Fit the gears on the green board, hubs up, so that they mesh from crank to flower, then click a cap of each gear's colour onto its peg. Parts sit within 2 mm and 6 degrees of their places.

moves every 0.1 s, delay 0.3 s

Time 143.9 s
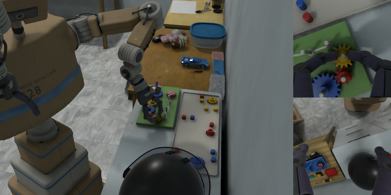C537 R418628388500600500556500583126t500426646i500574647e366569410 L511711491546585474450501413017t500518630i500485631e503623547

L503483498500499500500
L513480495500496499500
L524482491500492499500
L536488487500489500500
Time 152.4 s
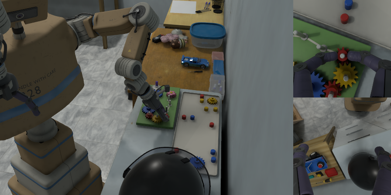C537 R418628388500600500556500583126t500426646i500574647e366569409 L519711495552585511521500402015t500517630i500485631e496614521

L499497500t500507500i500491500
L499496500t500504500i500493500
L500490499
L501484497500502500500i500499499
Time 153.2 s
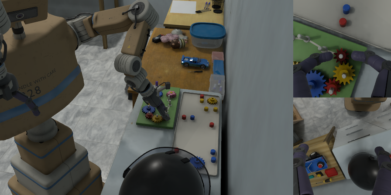C537 R417628388500600500556500583126t500426646i500574647e366569409 L520705492552585509517500401031t500524630i500476630e495610523

L522498443499528500500e503513494
L523498441499530500500e506519497
L524502442499530500500e506525494
L524507444499530500500
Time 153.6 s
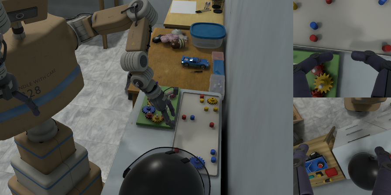C537 R418628388500600500556500583126t500426646i500574647e366569409 L527702475552585495489501401031t500524630i500476630e495610522

L523514445499529499500e499531481
L520518448498526499500e495536475
L515517460498521499500
L509511476499514499500
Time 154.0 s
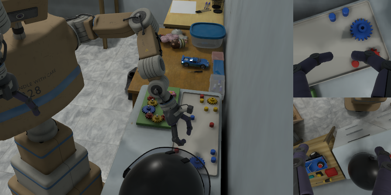C537 R418628388500600500556500583126t500426646i500574647e366569409 L538705447543586472445501417031t500524630i500476630e496621515

L504505489499507500500
L501502496
hold
hold
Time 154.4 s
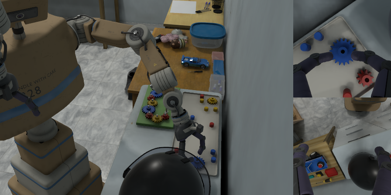C537 R417628387500600500556500583126t500426646i500574647e366569409 L543711435536585463428500430031t500524630i500476630e493631507

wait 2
L498498502
hold
L499498502
hold
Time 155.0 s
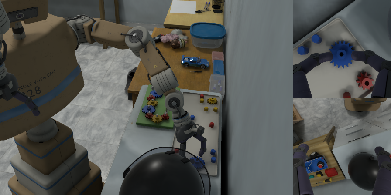C537 R417628388500600500556500583126t500426646i500574647e366569409 L543711434536585462428500431031t500524630i500476630e493631507

L499499502
hold
L499500501t500495500i500505500
L501504501500500499500
L502507501t500496500
L501506501t500498500i500505500
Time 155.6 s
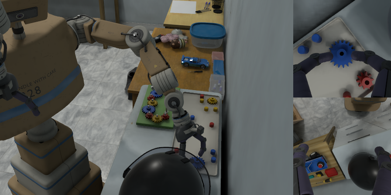C537 R417628388500600500556500583126t500426646i500574647e366569409 L543711435536585462428500431029t500523630i500477630e493631508

L500504501t500498500
Lt500498500i500505500
L499500502t500497500i500505500
L499501502t500497500i500500501
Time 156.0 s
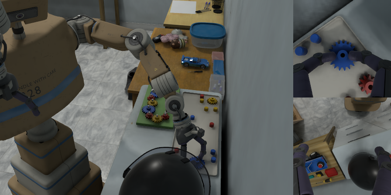C537 R418628388500600500556500583126t500426646i500574647e366569409 L544714434537585462428500431018t500518630i500483630e492634507

L499501501500501500500t500500499i500501499
Lt500498498i500506496
Lt500495497i500511494
Li500511495
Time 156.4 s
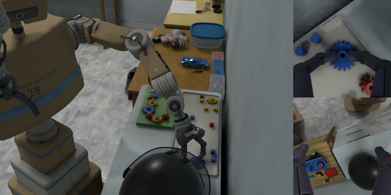C537 R417628388500600500556500583126t500426646i500574647e366569409 L544714434537585462428500431015t500516629i500485630e492634507

Lt500494498i500511495
L498499502
L497496505
L496490510
L494481519499501500500t500495498i500508497
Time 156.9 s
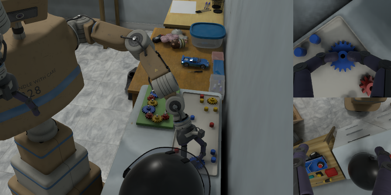C537 R417628388500600500556500583126t500426646i500574647e366569409 L544714434537585462427500431013t500516628i500487629e492634506

L489473533500503500500t500498500i500504499
L485471544500504500500t500497499
L483474550500504500500i500506497
L482480554500504501500t500495497i500508496
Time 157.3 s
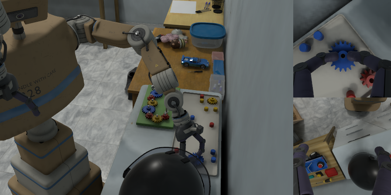C537 R418628387500600500556500583126t500426646i500574647e366569409 L543710440536584461427500432013t500516629i500487630e497626517

L481488556501505501500t500494497i500509495
L481495555501505501500i500510495e504500559
L482498555501505501500t500493496i500511494e501507559
L483500554501505501500e496507557
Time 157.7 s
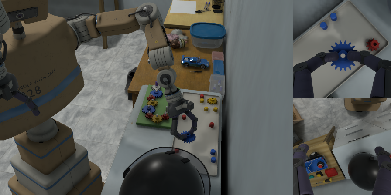C537 R417628388500600500556500583126t500426646i500574647e366569409 L536700460535584458423500436013t500516629i500487630e502617541

L482502554500505500500t500492496i500512494
L482504552500505500500t500492497e487517557
L483506549501504501500e484521554
L485505542501503501500
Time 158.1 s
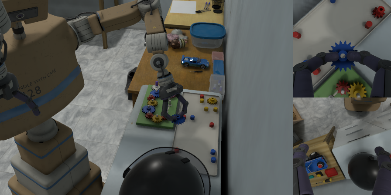C537 R418628388500600500556500583126t500426646i500574647e366569409 L528700483531584456418500442012t500516629i500487630e500620567

L489503530501503500500
L493501517t500493496i500511494
L497500507t500494497i500510495
Lt500497498i500506497
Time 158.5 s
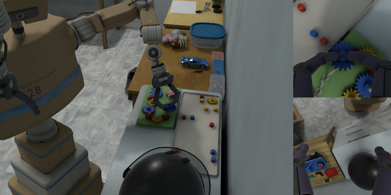C537 R418628388500600500556500583126t500426646i500574647e367569410 L522702502529584455416500446012t500516630i500487630e493627586

Lt500497499
hold
hold
hold
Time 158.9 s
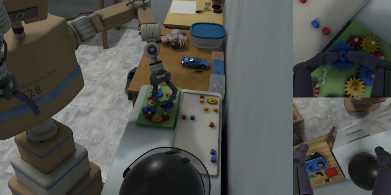C537 R418628388500600500556500583126t500426646i500574647e367569410 L521703505529584455415501447013t500516630i500487630e492628588

L499498498
hold
hold
hold
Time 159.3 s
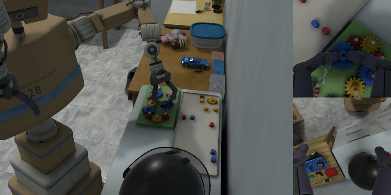C537 R418628388500600500556500583126t500426646i500574647e367569410 L521703505528585455415501447013t500517630i500487630e492628588

hold
L498500500500502500500
L498501500500503500500
L499503500500503500500
L499504500500502500500
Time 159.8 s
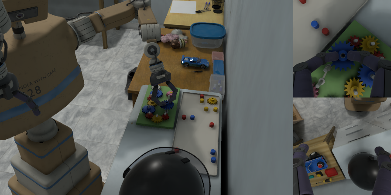C537 R418628388500600500556500583126t500426646i500574647e367569410 L521703504528585455414501448013t500517630i500487630e492628588

L498504500
L498504500500501500500t500496498
L499505499i500505498
L499505500
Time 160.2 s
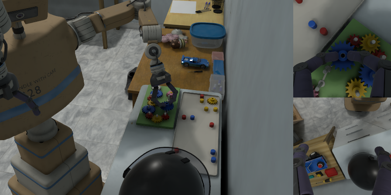C537 R418628388500600500556500583126t500426646i500574647e367569410 L521705504526585454413500451013t500517630i500487630e492629588

L498504500
L498504500
L499504500
L499504500
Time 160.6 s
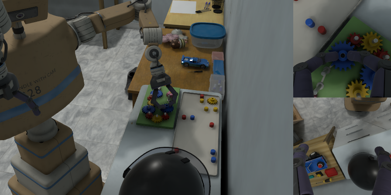C537 R418628388500600500556500583126t500426646i500574647e367569410 L521707504526585453412500452013t500516630i500487631e492630588

L499504500
L498503500
L498502500
hold
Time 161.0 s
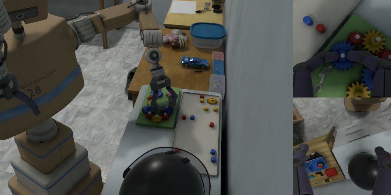C537 R418628388500600500556500583126t500426646i500574647e367569410 L521710504526585453413500452013t500516630i500487631e493631587

hold
Li500506497
L499498500t500498499i500503499
Lt500501500i500499500
L499497499t500503500i500497500
L499496499t500505500i500495500
L499494499t500509500i500490500
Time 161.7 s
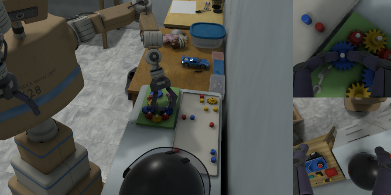C537 R418628388500600500556500583126t500426646i500574647e367569410 L521711504526585453413500452014t500517630i500486631e493631587

L500489501500499500500t500505500i500492500
L503483502i500495500
L513480505500497500500i500499500
L525481509500494500500
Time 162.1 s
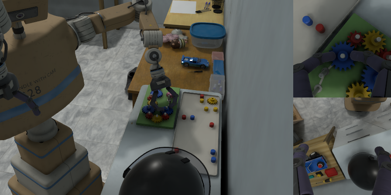C537 R418628388500600500556500583126t500426646i500574647e367569410 L521709504526585454413500451030t500525630i500478631e493631588

L537488514500491500500
L545495518500488500500e502495496
L550498520501487500500
L551499520501488499500
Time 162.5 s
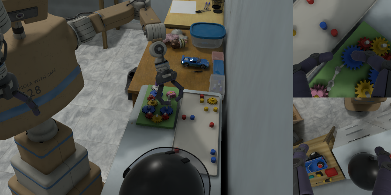C537 R418628388500600500556500583126t500426646i500574647e367569410 L529703507529585455416500446031t500525630i500476631e492629589

L552503520501487499500
L550507519500487499500
L548513518500488499500
L543517517500489499500
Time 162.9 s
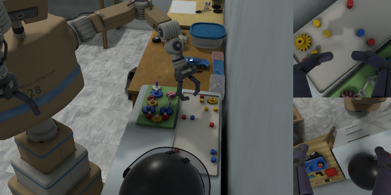C537 R418628388500600500556500583126t500426646i500574647e366569409 L553703517536585462428500431031t500524630i500476631e494628584

L530515512501492499500
L519510508501495499500
L508504504500497499500
hold
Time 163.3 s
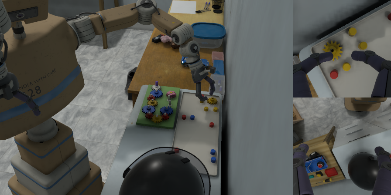C537 R418628388500600500556500583126t500426646i500574647e366569409 L570709523541585467438499421031t500524630i500476631e498629578

hold
hold
L500503500t500495500i500505500
L500506501
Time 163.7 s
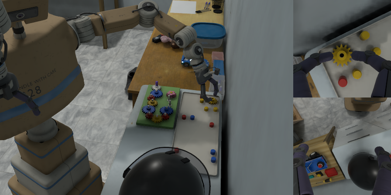C537 R418628388500600500556500583126t500426646i500574647e366569409 L574711525543585469441500419031t500524630i500476631e499631575

L500506501t500496500i500505500
L499503501t500497500i500505500
L498501500501501499500i500505500
L498501500t500497500i500505500
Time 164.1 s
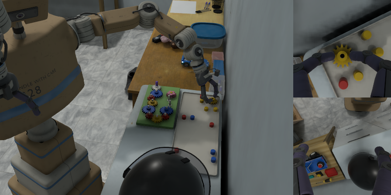C537 R418628388500600500556500583126t500426646i500574647e366569409 L574713525543585469441500419022t500520630i500481631e500632574

L499501500500500500500t500503500i500505500
Lt500500499i500502499
Lt500497498i500506496
Lt500492497i500509495
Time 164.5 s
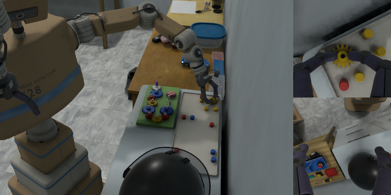C537 R417628388500600500556500583126t500426646i500574647e366569409 L574714525543585469441500419016t500518630i500486631e500633574

hold
Lt500493498i500510496
hold
L497496500i500511495
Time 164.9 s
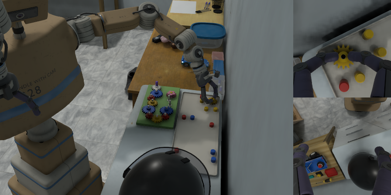C537 R418628388500600500556500583126t500426646i500574647e366569409 L575714525543585469441500419014t500517628i500487629e500633574

L491487499
L484476497500502500500t500495498i500509496
L471468495500503500500t500497499i500506497
L459468493500504500500i500505498
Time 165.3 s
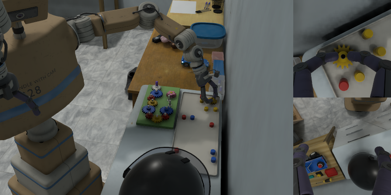C537 R418628388500600500556500583126t500426646i500574647e366569410 L573713525543585469441500419013t500517629i500487630e499632575

L450476491500505500500i500507497
L446488490500506500500t500496498i500508496
L445496489500506501500t500495498i500509495e489499516
L445499489500506501500t500494497i500510494
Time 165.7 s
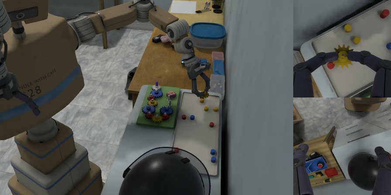C537 R417628388500600500556500583126t500426646i500574647e366569409 L558701522542584466437501423014t500517629i500487630e493628586

L447502490500506501500t500493497i500511493
L452504491500505501500i500511494
L465503493500504501500t500493497i500512494
L477502496t500494498i500511495
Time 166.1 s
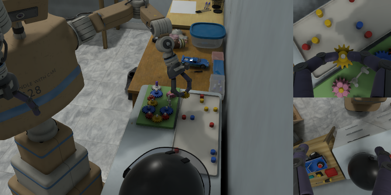C537 R418628388500600500557500583126t500426646i500574647e367569410 L536701518539584463430501428013t500517629i500487630e489629593

L488500498t500496499i500507497
L496499499500501501500t500497499i500506497
hold
hold
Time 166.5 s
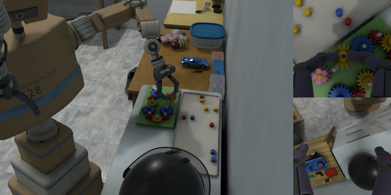C537 R418628388500600500556500583126t500426646i500574647e367569410 L526703516537585462428500431013t500516629i500487631e488630594

hold
L499499500500496499500
L499501500500492499500
L499503500500491500500
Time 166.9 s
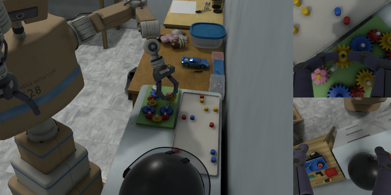C537 R418628388500600500556500583126t500426646i500574647e367569410 L526703516536585462427500431013t500517630i500487631e488630594

L499504500500492500500
L498504500501493500500
L498504500
L499504500
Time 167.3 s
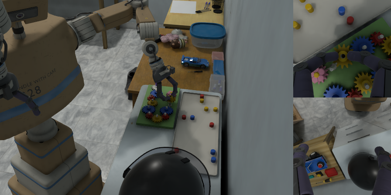C537 R418628388500600500556500583126t500426646i500574647e367569410 L526704516541585466436500423013t500517630i500487631e490629591

L499504500
L499504500
L499504500
L499504500
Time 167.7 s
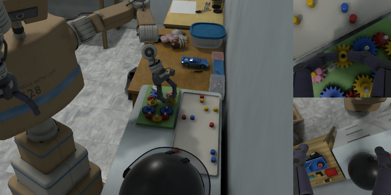C537 R418628388500600500556500583126t500426646i500574647e367569410 L526707516542585468439500421014t500517630i500487631e491629589

L499505500
L499505500
L499503500
L499502500
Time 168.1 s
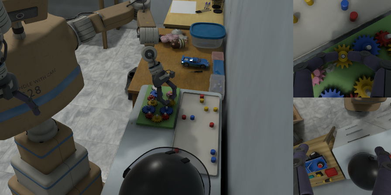C537 R418628388500600500556500583126t500426646i500574647e367569410 L526709516542585468439501421014t500517630i500487631e491630589

L499501500
hold
Li500507497
Li500506497
